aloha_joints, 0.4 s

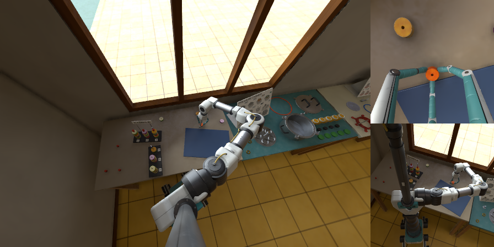R joints 67 82 -87 93 -95 70 6, 423 -488 27, 0 0 -100, -100 -9 0, 30, tips 0 -21 199, 18 11 199, -18 11 199. Torso joints 447. Base. Camera 33 -49 1093, 40 -26 -88, -55 -83 0
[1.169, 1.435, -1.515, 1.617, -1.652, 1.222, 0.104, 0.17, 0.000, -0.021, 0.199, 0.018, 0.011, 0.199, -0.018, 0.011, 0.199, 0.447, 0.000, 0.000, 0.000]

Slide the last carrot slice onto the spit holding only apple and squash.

[1.218, 1.363, -1.456, 1.795, -1.704, 1.357, 0.349, 0.09, 0.000, -0.012, 0.197, 0.005, 0.003, 0.195, -0.005, 0.003, 0.195, 0.447, 0.000, 0.000, 0.000]
